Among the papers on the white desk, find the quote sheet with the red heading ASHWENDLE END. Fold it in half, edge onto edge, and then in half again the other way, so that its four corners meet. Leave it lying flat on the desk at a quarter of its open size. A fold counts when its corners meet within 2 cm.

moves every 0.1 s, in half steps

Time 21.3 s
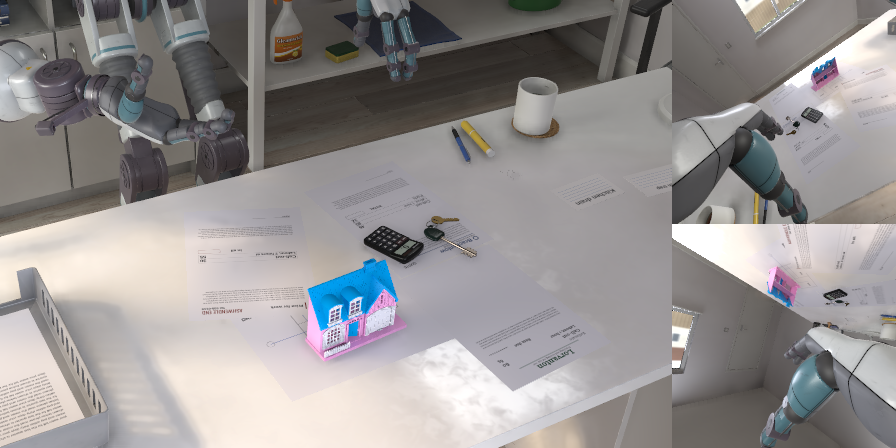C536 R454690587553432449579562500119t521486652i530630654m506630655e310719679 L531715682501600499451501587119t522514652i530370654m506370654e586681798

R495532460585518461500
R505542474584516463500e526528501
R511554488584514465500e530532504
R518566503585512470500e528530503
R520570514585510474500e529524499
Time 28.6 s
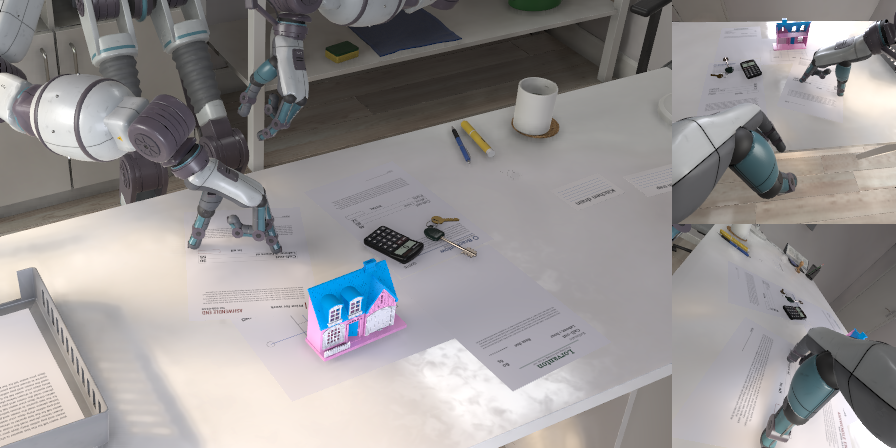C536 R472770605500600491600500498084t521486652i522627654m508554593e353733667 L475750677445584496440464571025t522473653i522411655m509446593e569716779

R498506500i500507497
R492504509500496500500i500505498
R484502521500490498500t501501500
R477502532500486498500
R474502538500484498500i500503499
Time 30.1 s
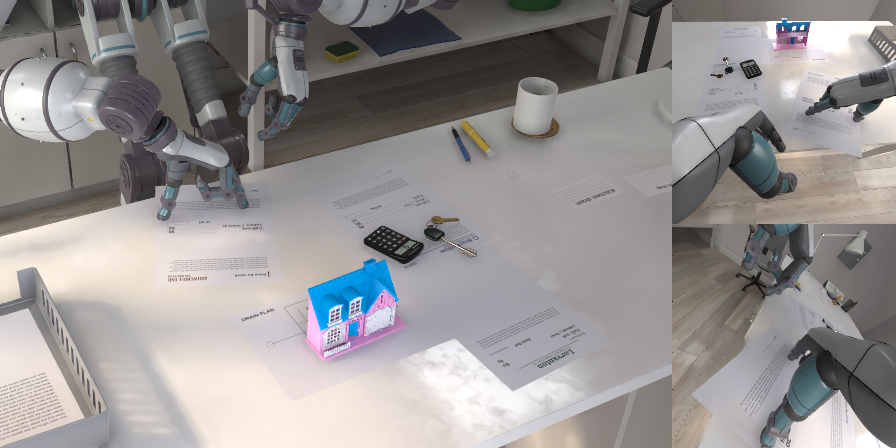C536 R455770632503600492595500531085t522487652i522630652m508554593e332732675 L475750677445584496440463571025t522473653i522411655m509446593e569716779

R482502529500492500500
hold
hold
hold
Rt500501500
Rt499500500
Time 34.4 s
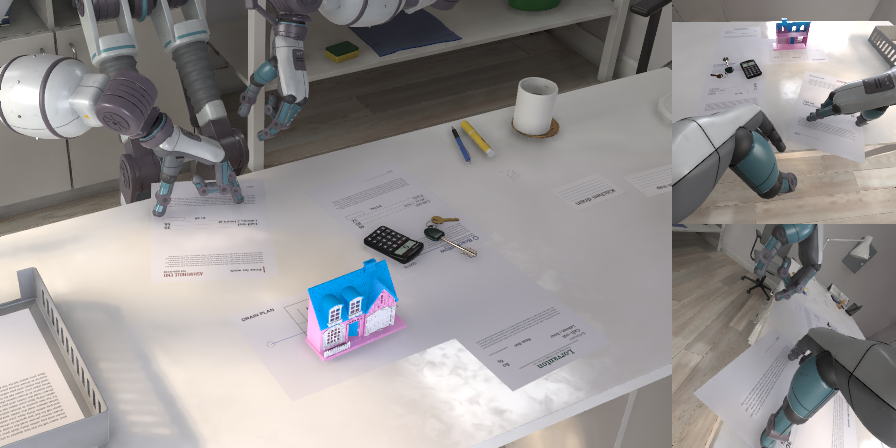C536 R453770634503600492594500533086t521485652i522630652m508554593e329732676 L475750676445584496440463571025t522473653i522411655m509446593e569716779

hold
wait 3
R500502500500500500500t501502500
R500504502500498502500
R497504504500490502500
R495502507500482500500t501501501
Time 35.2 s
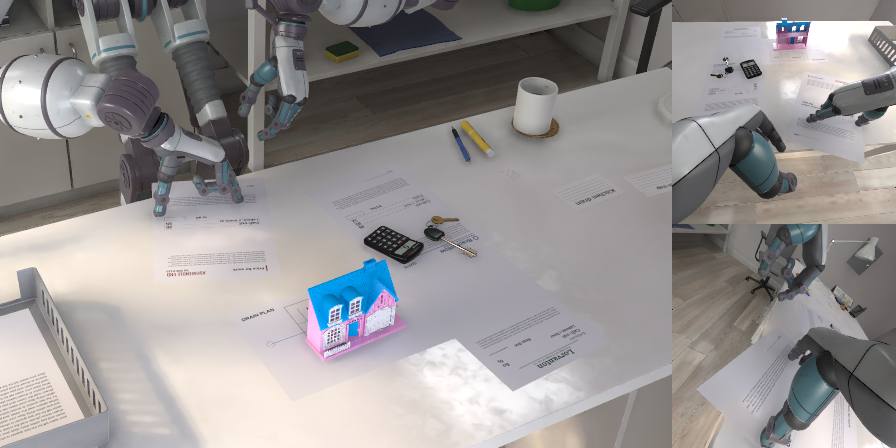C536 R453770635502600492593501538085t522487651i521630652m508554593e330731675 L475750677445584496440463571025t522473653i522411655m509446593e569716779

R492502509500476498500
R490502508500476498500
R490504508500476500500
R491504506500476500500
R493504507502476500500
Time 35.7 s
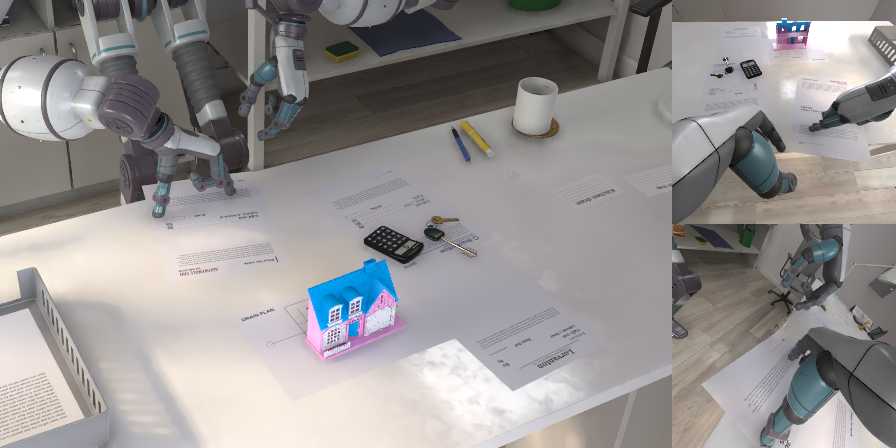C536 R450770637504600492582501557085t522487652i521630652m508554593e331730674 L475750677445584496440463571025t522473653i522411655m509446593e569716779

R493502507502476498500t499500500
R495502505
Rt499500500
R500504500502498500500
hold
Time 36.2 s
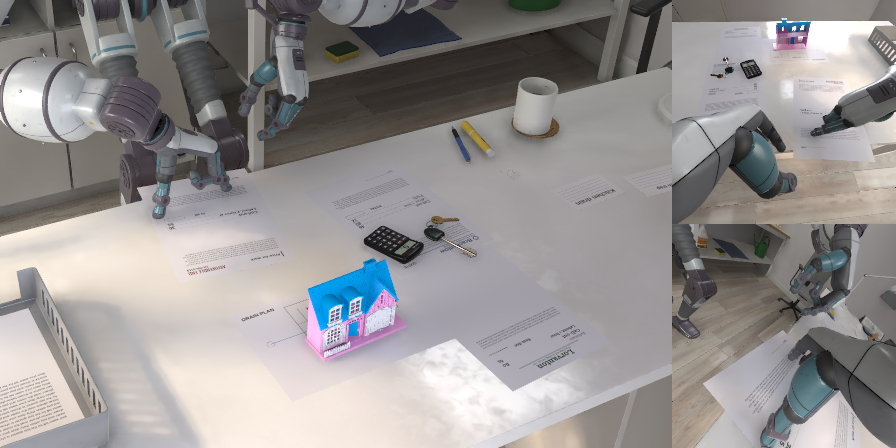C536 R450770638505600493577501564085t522486652i521630652m508554593e332730673 L475750677445584496440464571025t522473653i522411655m509446593e569716779

hold
hold
Rt499500500
hold
hold
Ri500499500
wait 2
R500502500i501499500
Ri501497501
Ri500498501
Rt500501500i500499501
hold
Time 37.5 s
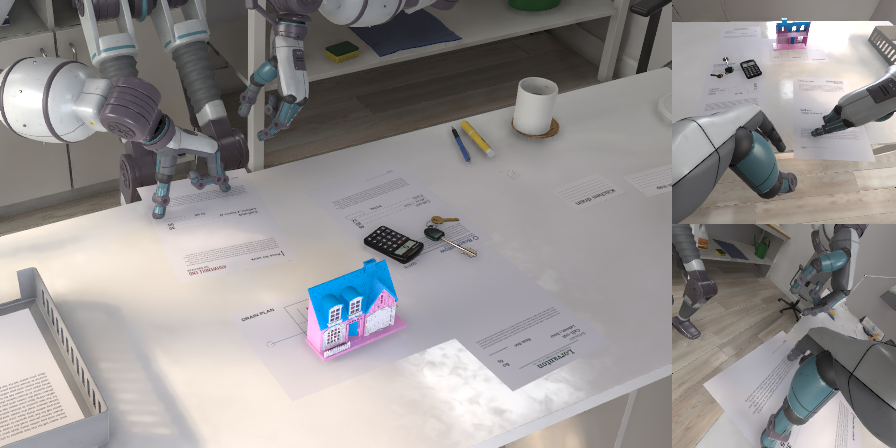C536 R450770638505600493576501564085t521486652i522628653m508554593e332730673 L475750677445584496440463571025t522473653i522411655m509446593e569716779

R500504500500500500500
R500506500498500502500t501501500i500499500
R497506504498494502500i500498500
R494504509498488502500i500497501
R492504511500484502500i501495501
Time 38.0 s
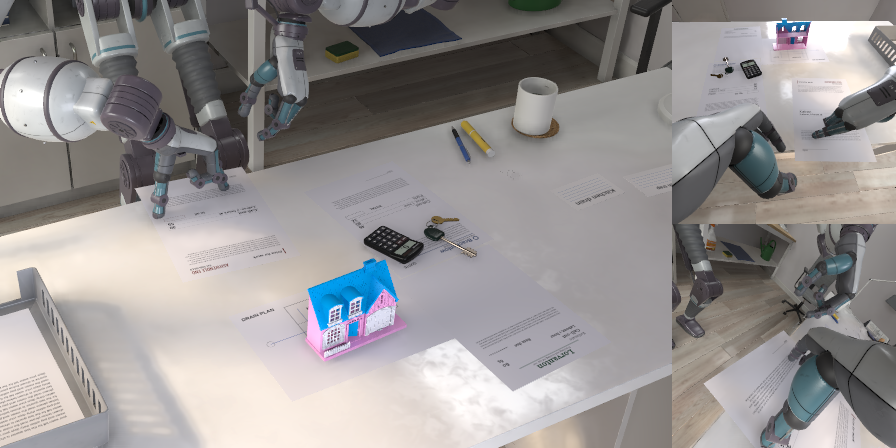C536 R449770639505600492573502569084t522486651i521628653m508554593e332729672 L475750677445584496440463571025t522473653i522411655m509446593e569716779

R489504512500484502500i501494502
R492504509500488502500i502493502
Ri502493502
R498506500i502493502
Ri502492502
Ri502492502
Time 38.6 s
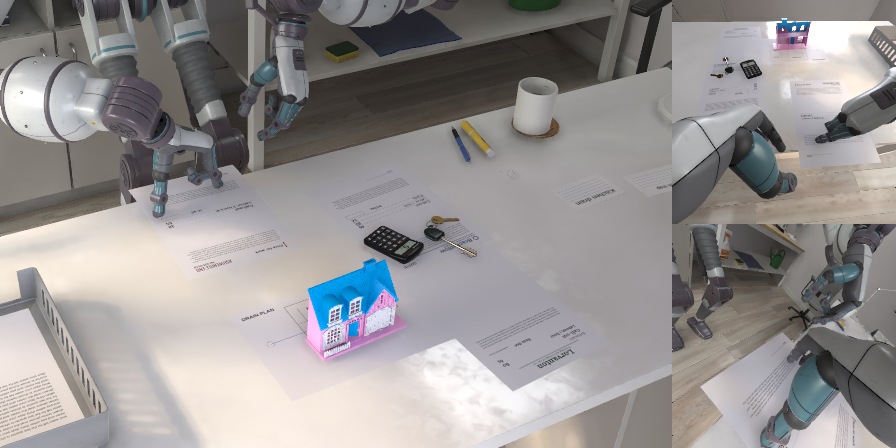C536 R448770641506600493568501573082t522487651i521623654m508554593e332729672 L475750677445584496440463571025t522473653i522411655m509446593e569716779

Ri503491502
Ri503491502
Ri503490503
Ri502490503
hold
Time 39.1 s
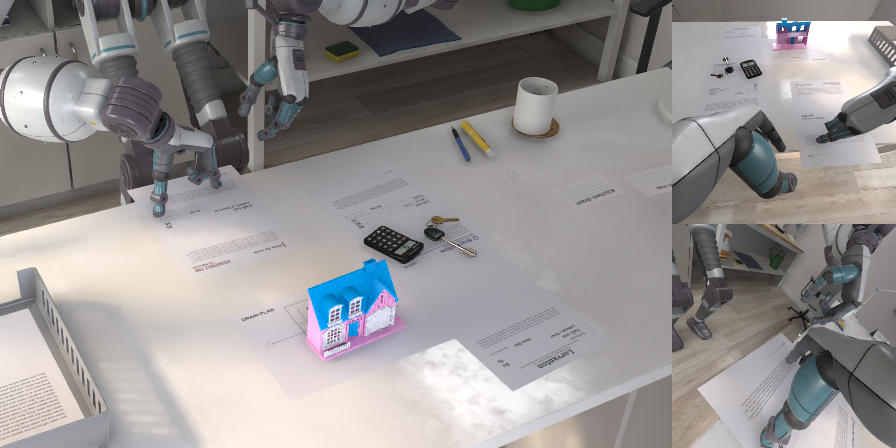C536 R448770641506600494568500573080t522487651i522620655m508554593e332729672 L475750677445584496440463571025t522473653i522411655m509446593e569716779

hold
Ri501493501
Ri501494501
Ri501495501
Rt500502501
R495498493497502504500t499510502i499495501
R490482486497506504500t499514502i499494500
R480470468499514504500t500515501i499493499
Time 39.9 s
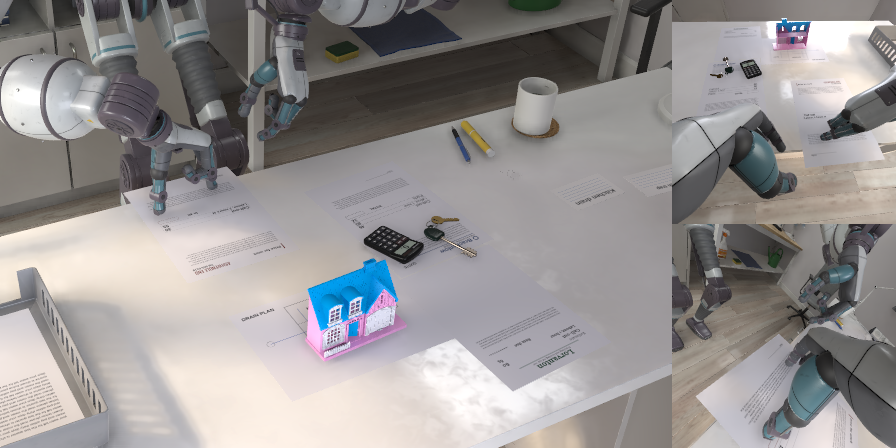C536 R447767639505600493570501571066t521497654i522614656m508554593e331728672 L475750676445584497440463571025t522473653i522411655m509446593e569716779

R466466445502524502500t500506500i499500499
R457472429504532503500t500508500i500496500m500500498e469470494
R453476426504534503500t500500499i500501500m500500499
R453474426504534501500t500503500i500498500m500499500
R455474426504534501500i500499499m500500501
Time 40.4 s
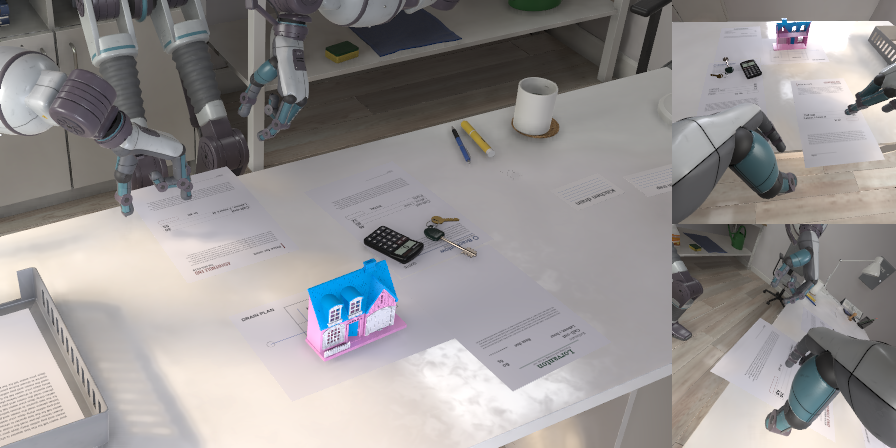C536 R435760620502600496588500548058t522504653i521612655m508554592e324721670 L475750676445584496440463571025t522473653i522411655m509446593e569716779

R453474426504534503500
R453474426504532503500t500507500i500498500
R454474424504534501500t500517500i501486501m500500497
R455474426504534501500t500499500i500501500m500500501
R466482446502524502500i500503500m500500501
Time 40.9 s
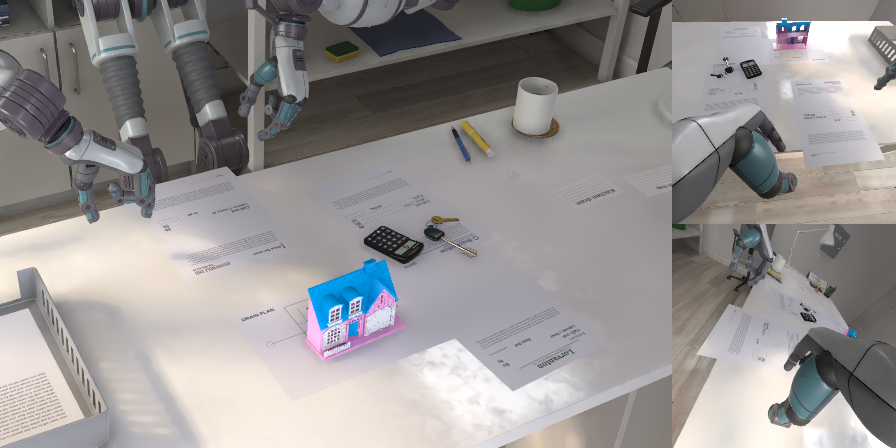C536 R422753600500600501598500519046t521513654i522605655m508554592e320716669 L475750676445584496440463571025t522473653i522411655m509446593e569716779

R485492475500510502500
Ri500503499
hold
hold
L478506496491500496500
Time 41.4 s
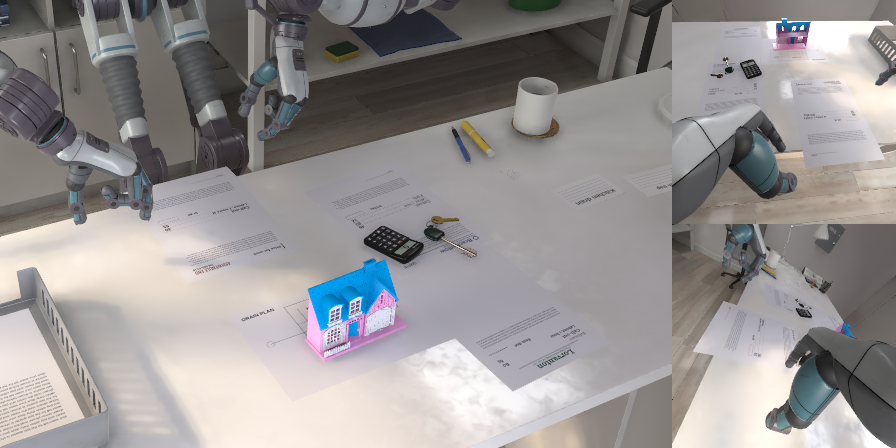C536 R421753599499600500599501517056t521506653i522610654m508554593e320715669 L475750676446584496439464571025t522473653i522411655m509446593e569716779

L449516488478500488500
L428522484469500482500e458548465
R498500500 L420522482465498479500e453552460
L419522484463498481500e442558462
R500500500 L420522482463500481500e437560466
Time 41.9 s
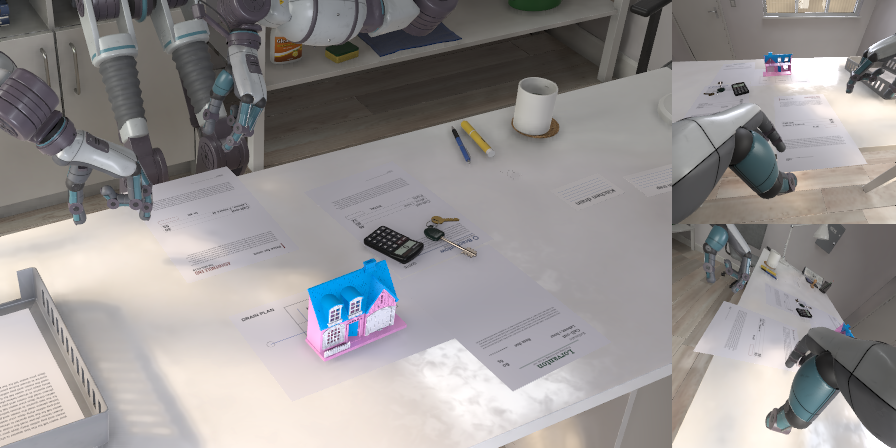C536 R421753599499600500599501517056t521506653i522611654m508554593e320715669 L457756671460587471436496577025t522473653i522411655m509446593e558728770

L426524484463500481500e436558471
L432528483461498480500e439554478
L446534485461498478500e447548490
L458536486459500478500e455542500
L468540488457500478500e462538505
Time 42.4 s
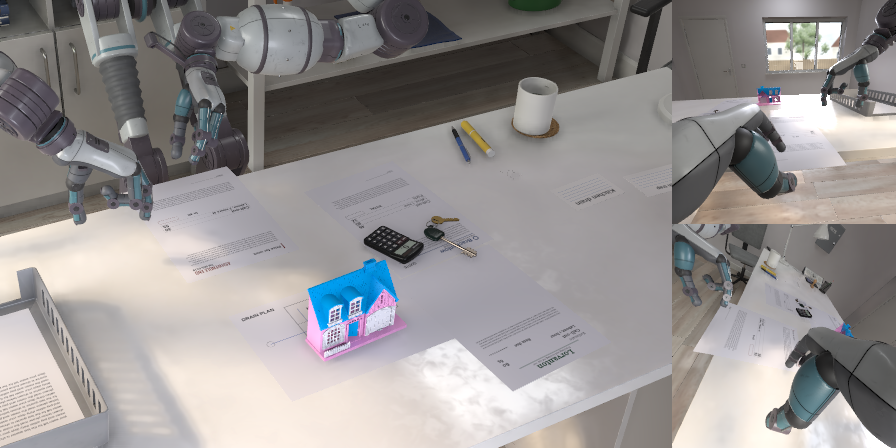C536 R421753599499600500599501517056t521506653i522611654m508554593e320715669 L443764665477578441439535571025t522473653i522411655m509446593e543741765

L472542488457500478500e464534505
L479532492469500484500
R500500500
hold
L502500498500500500500
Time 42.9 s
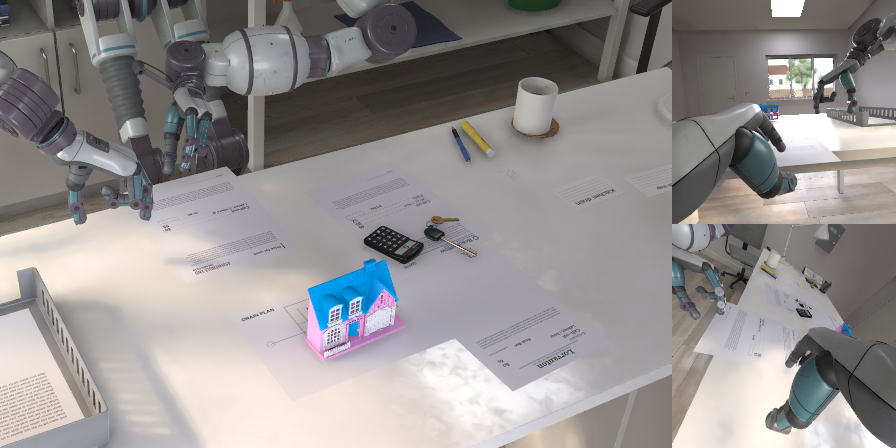C536 R422753599499600500599501517056t521506653i522611654m508554593e320715669 L440768663484568428443553563025t522473653i522411655m509446593e538746766

hold
L501506494493500497500t500496500i500503500
L506516489483500491500t500495500i500504500
L509522483480500488500i500504500
L512518480483500491500t500496500i500504500e499498494
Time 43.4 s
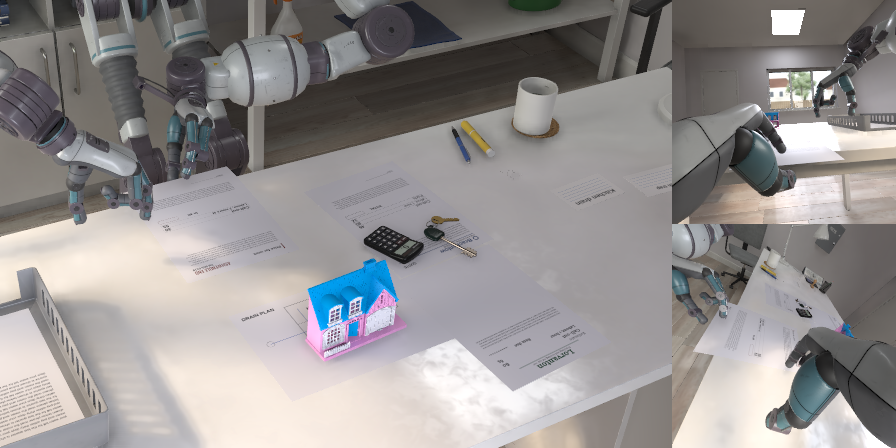C536 R421753599499600500599501517056t521506653i522611654m508554593e320715669 L441771660488561421447563557018t522469653i523414655m509446593e537747767

L515510476489500494500t499496500i500504500e502492490
L515504474494500497500t500496500i501504500e504492491
L512502480t500496500i501504500
L506502491498500500500t500496500i500504500
Lt500496500i500504500
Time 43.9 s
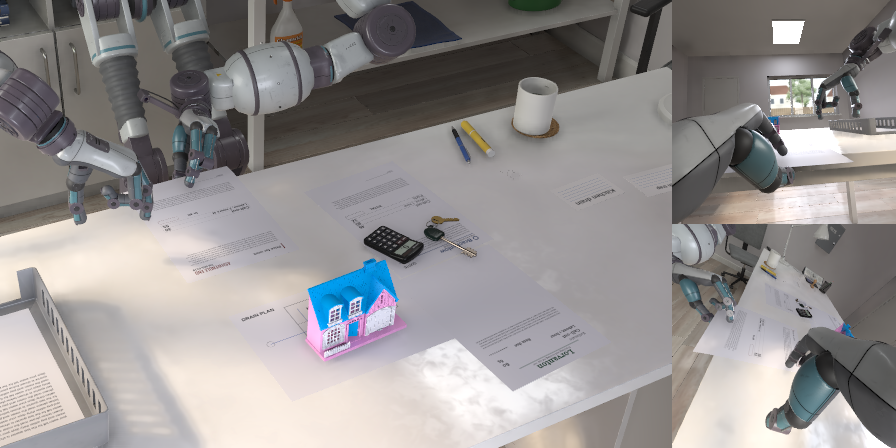C536 R421753599499600500599501517056t521506653i522611654m508554593e320715669 L444772655490557419448567554010t522463653i523420655m509446593e538746765

L500500502500500500500t500496500i500504500
Lt500496500i501504500
Lt500496500i501504500
Lt500496500i501504500
Lt500496500i500504500
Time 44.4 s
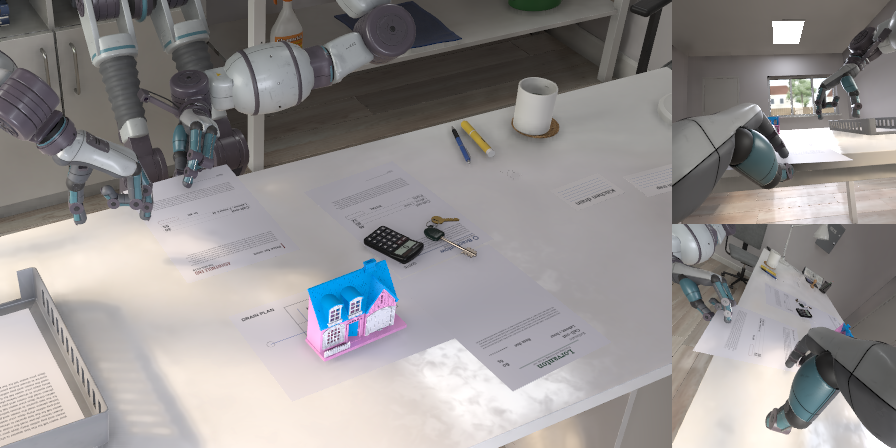C536 R421753599499600500599501517056t521506653i522611654m508554593e320715669 L444772656490557419448567554001t522457653i524426655m509446593e538746765

Lt500496500i500504500
Lt499496500i500504500
Lt500496500i500499500
Lt500496500i500499500
Lt500495500
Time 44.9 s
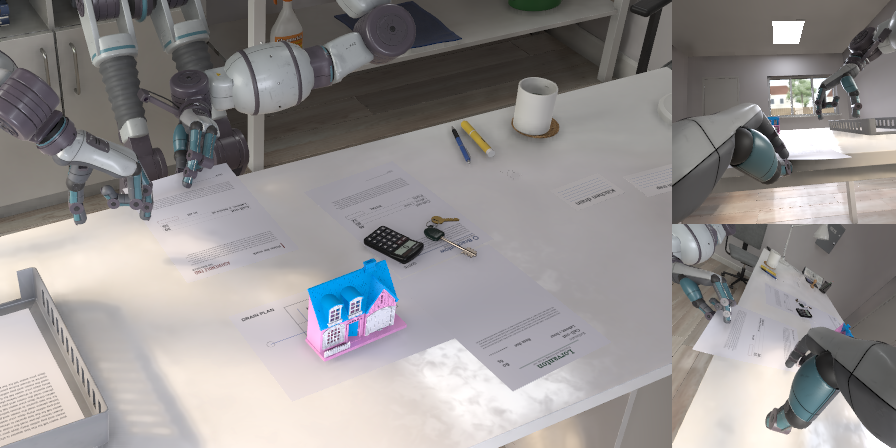C536 R421753599499600500599501517056t521506653i522611654m508554593e320715669 L444772656490557419448567554000t522452653i524427655m509446593e538746765

hold
Lt500495500
Lt500496500i500501500
Lt500495498i501506498m500500499
Lt501492497i502511497m500500496
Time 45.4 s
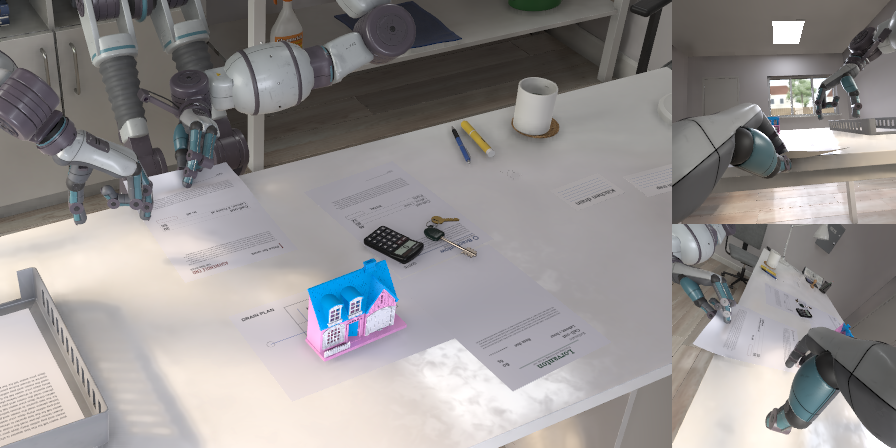C536 R421753599499600500599501517056t521506653i522611654m508554593e320715669 L444772656490557419448567554000t522446653i524427655m509446592e538746765

Lt501489496i502514496
Lt500493498i501509498m500500496
Lt500495498i501506498m500500496
Lm500500496
L501492496504500503500i501506498m500500496
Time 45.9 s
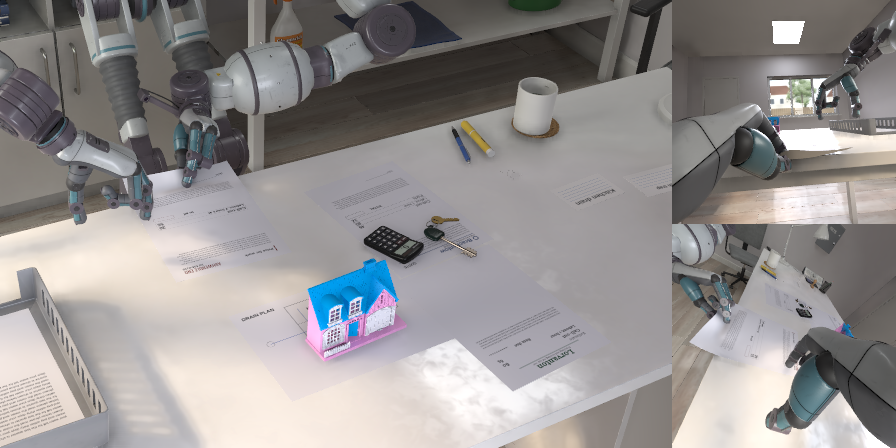C536 R421753599499600500599501517056t521506653i522611654m508554593e320715669 L444772656490558419448566554000t522447653i525428655m509446586e538746765

L506464489515500507500m500500496e512482488
L510440482522500512500t500495499e521470478
L512434478526500515500t500494498i501507498m500499497e523464474
L512444480528500516500t500495499i501506499e519468473
L512452478530500516500t500495498e517468473
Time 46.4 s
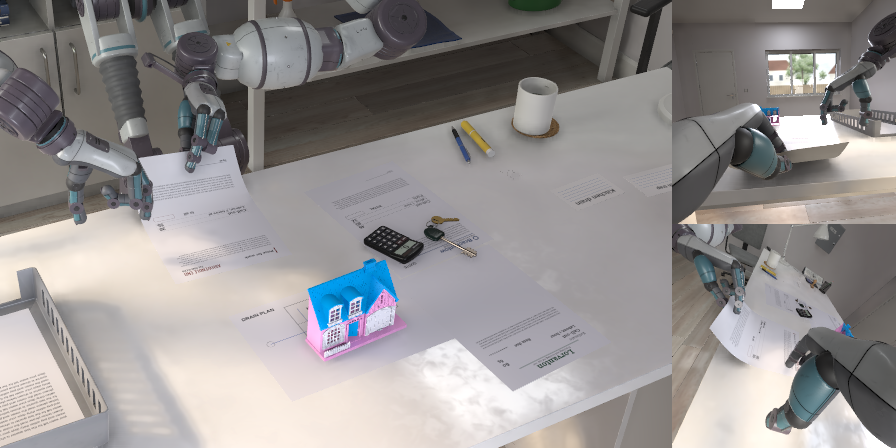C536 R421753599499600500599501517056t521506653i522611654m508554593e320715669 L447758651482572433441547566000t522447653i524429655m509445581e542739760

L512464478531500516500e513470474
L512466478531500518500t500493498i501507498e514468472
L512472478533500519500t500494498i501506498e512466472
L515474476533500519500t500492498i501507498e510466471
L516474472531500518500t500491497i501509497m500500499e510466471
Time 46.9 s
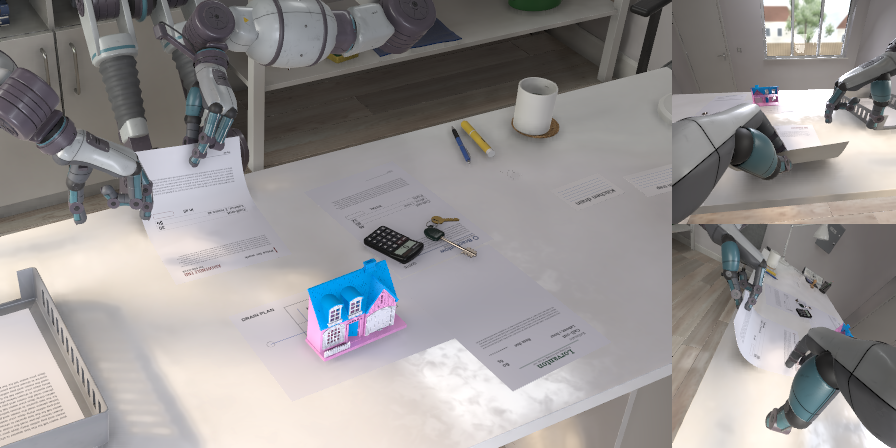C536 R421753599499600500599501517056t521506653i522611654m508554593e320715669 L450751646468584456436515575000t522447653i524429655m509445581e545730753

L515480474533500519500t500490497i501510497m500500498
L516478472533500517500t500489496i502511496
L517482473531502516500t500489496i502512496
L518482471531502518500t500490496i502511496e503470472
L518486471533500519500t500489496i502512496e500470469
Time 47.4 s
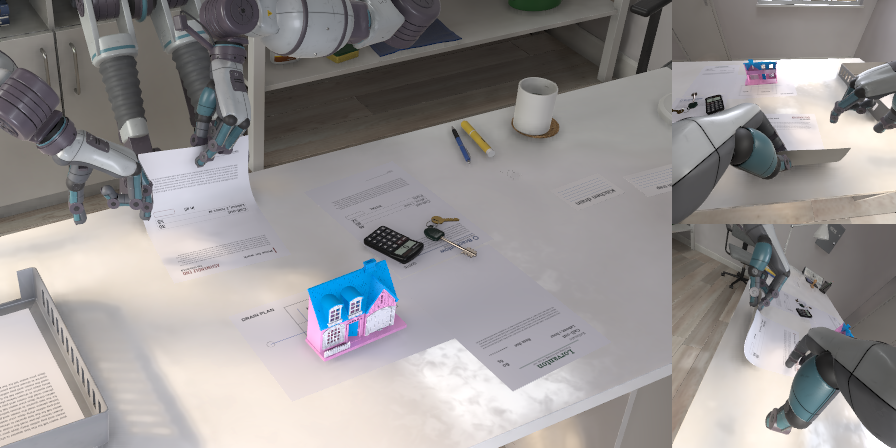C536 R421753599499600500599501517056t521506653i522611654m508554593e320715669 L454746640453586482437481575000t522445653i524429655m509444579e546723745

L518488469533500519500e494474468
L521492465531500518500e490478469
L522492461531500518500e486478467
L522494457531500518500
L525498456531500518500t500491497i502512496
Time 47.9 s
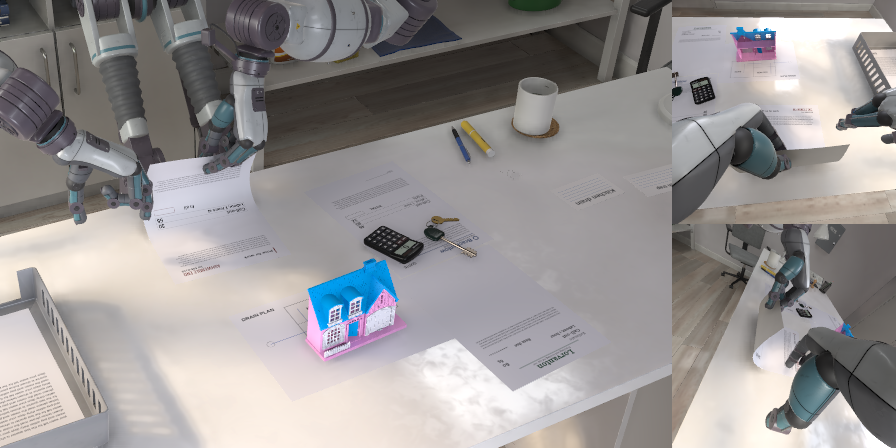C536 R421753599499600500599501517056t521506653i522611654m508554593e320715669 L459744631438578507443450565000t522445653i524429655m509444579e543717737

L527502454531500516500t500494498i501508497
L530508451531500516500t500497499i501506498
L531514445531500518500m500500501
L533522443528500516500m500500502
L531528445517498509500t500496499i501508498
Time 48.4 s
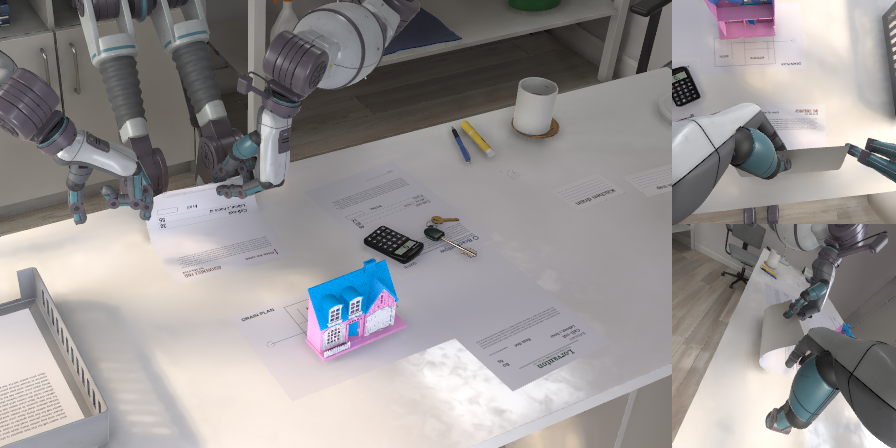C536 R422753599499600500599501517056t521506653i522611654m508554593e320715669 L466747618427563527453425547000t522445653i524428655m509445580e533712725

L530532449506498503500t500495498i501509497m500500501e472480468
L530534449t500493498i501510497m500500499
L530536451495498495500t501492497i502511496
L526542452493498495500t501491497i502512496m500500498
L524534460491498494500t501490497i502513496
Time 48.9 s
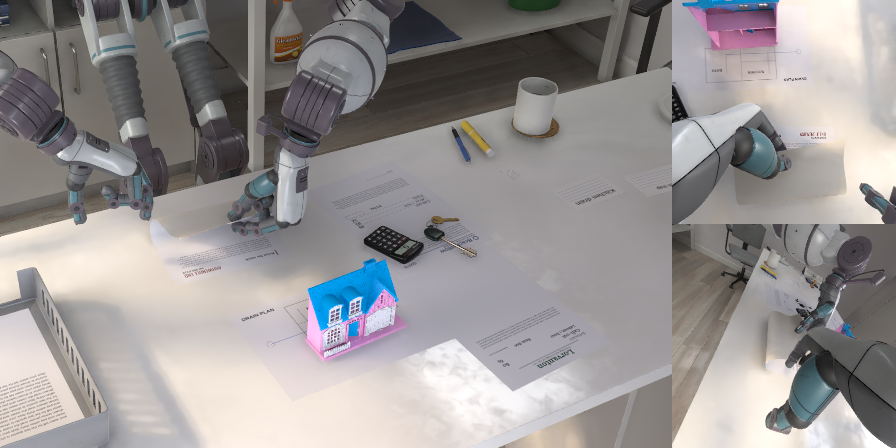C536 R421753599499600500599501517056t521506653i522611654m508554593e320715669 L474757605427563527453426548000t522445652i524428655m509444579e525708717

L512518478
hold
L502500500498500498500t501492497i502512496
Lt500495498i501508497
Lt500497499i501507498m500500501
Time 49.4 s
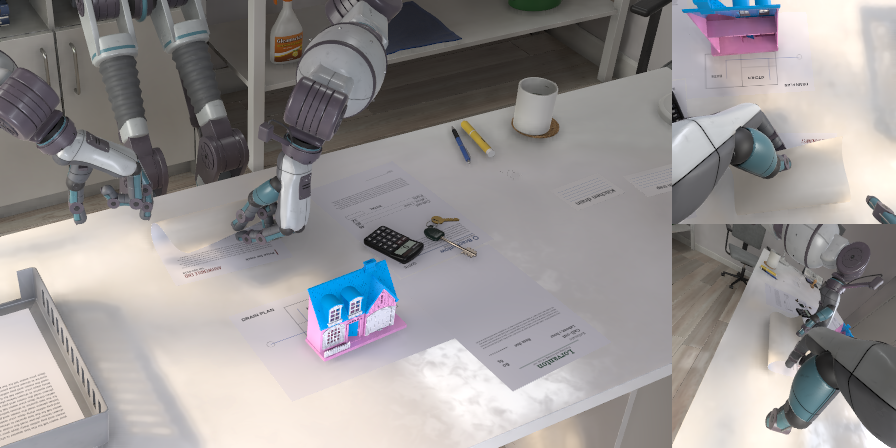C536 R421753599499600500599501517056t521506653i522611654m508554593e320715669 L475758603428565525452427549000t522445653i524428655m509445579e524708716

hold
Lm500500502
hold
R515498509494494499500 L497504495498504500500m500500502
R536498523485484495500 L494514487494510497500
R552498535479478494500 L493518482493512497500
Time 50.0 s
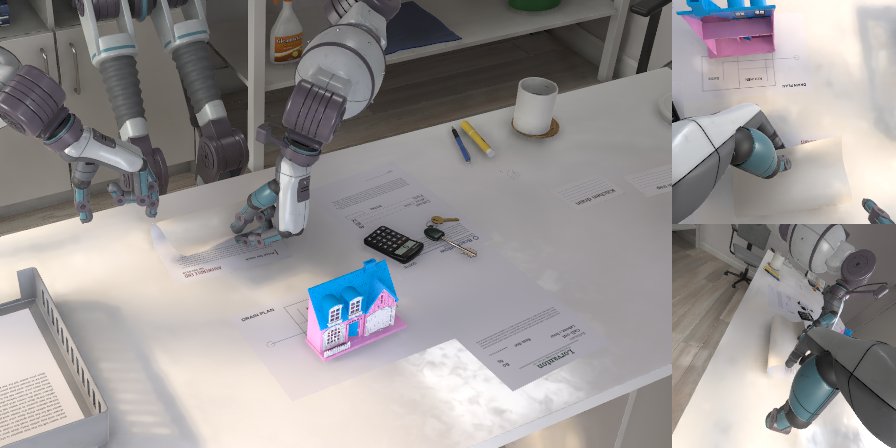C536 R425752601501600495598500522056t521506653i522611654m508554593e320716669 L475760602430566526453429552000t521446653i524428655m509445581e522707715

R554498537477476493500 L495518483493512497500
R556498537477474492500 L497518483489510494500
R554498535477474492500 L501518486483504491500
R540498526485480495500 L500514490485500493500i501508498
R518498512
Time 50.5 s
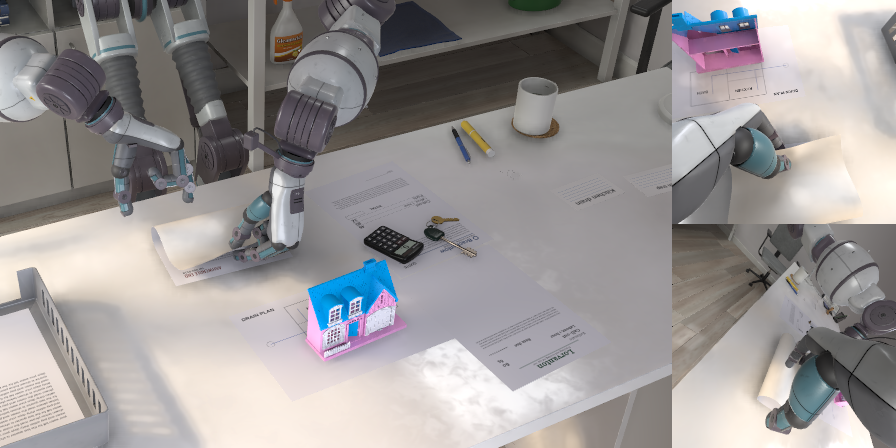C536 R439752609510597477590501543056t521506653i522611654m508554593e323720670 L474764598435572524453437562000t521446653i524428656m509445582e520709715

R504498501498498498500 L500500498498500500500i501507498
hold
hold
R514502503 L498504502498502500500
R537506509 L496510501496508499500
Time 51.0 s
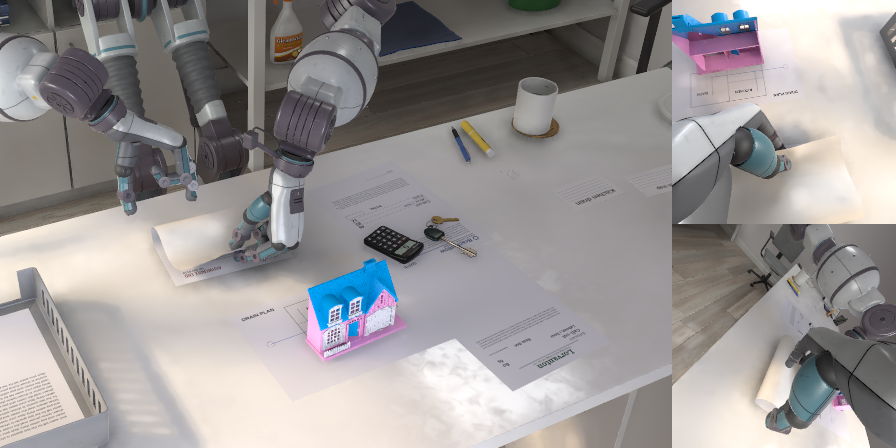C536 R441751609511596476590501544056t521506653i522611654m508554593e324720670 L474765597436573523453438563000t521446653i524428656m509445582e521709715

R553508512e535510486 L496516501496508499500
R555508511 L498516500496504497500
R555508511 L498510500
R555508513500500500500 L498506500498500500500t500494498i501506498
R539506508 L500506500t501493498i501508498m500500499
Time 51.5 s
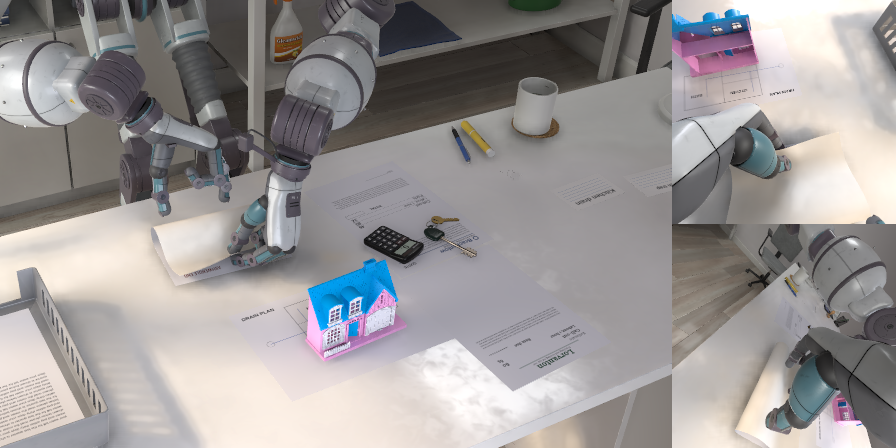C536 R455753613510597476590501544056t521506653i522611654m508554593e335724667 L474767597438575524455441567000t521446653i524429655m509445582e520710716

R518504501 Lt501492497i502509497m500500498
Lt501490497i502510497
R498500500 Lt501489496i502510496m500500498
Lt501488496i502511496
R500500500
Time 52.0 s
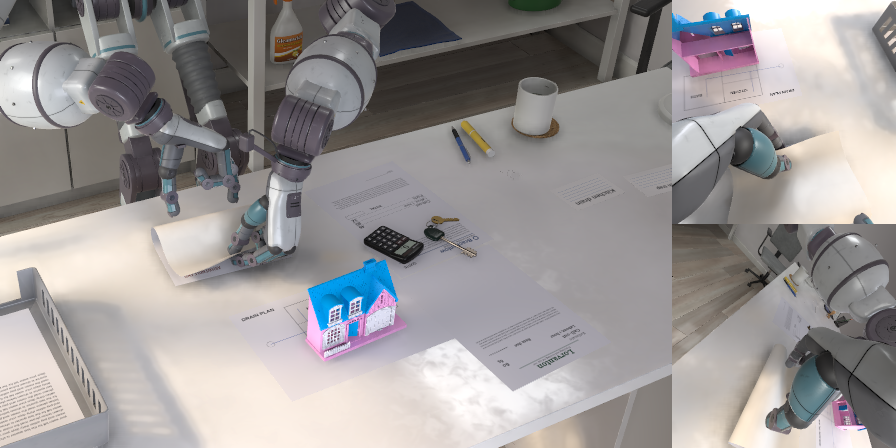C536 R457754613511597476590501544056t521506653i522611654m508554593e336724666 L474767597438574523455441567000t522446653i525430655m509445579e521710716

hold
R502502500
R506508501 L498500500
R512514502 L498496502
R515516505 L497496504500504500500i501512496e506492499
R515514505 L499500506500506500500t500492497i500509497
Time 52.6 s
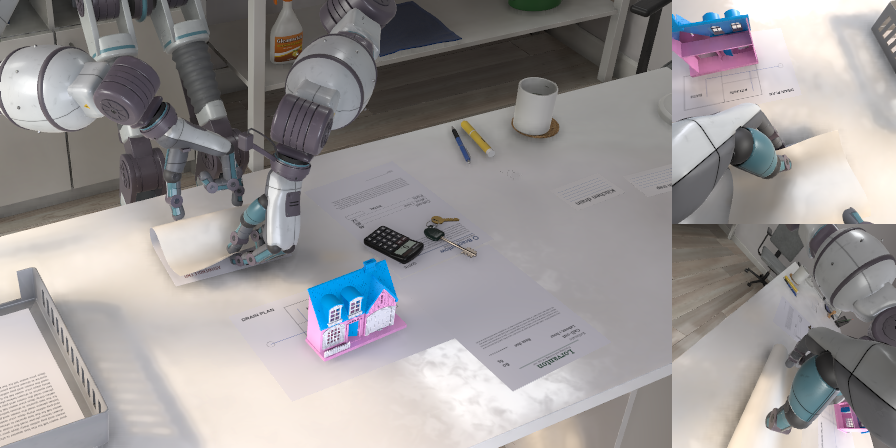C536 R460756614511597476590501544056t521506653i522611654m508554593e338726667 L473767598438575524456441568000t522446653i525430655m509445579e521710716

R513514507 L497504506t500495498i500506498
R511518508 L497508504m500500501
R504526511 L500506500500502500500m500500502
R497532514 Lt501493498i501507498
R493534517 Lt501492498i501507498m500499500
